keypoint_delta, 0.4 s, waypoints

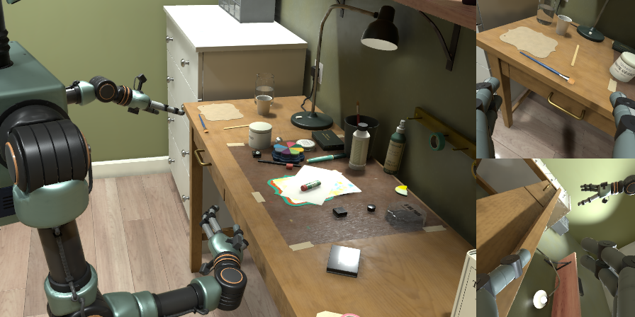R -6 738 1181, -5 -8 100, -77 -64 -9, 59, tips 0 -39 146, 12 38 147, -12 37 147. L -205 657 1712, 76 44 48, 61 -22 -76, 126, tips 0 75 146, 12 -74 147, -12 -74 147. Camera 741, 2 43 90, 100 -4 0

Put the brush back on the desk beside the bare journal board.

done
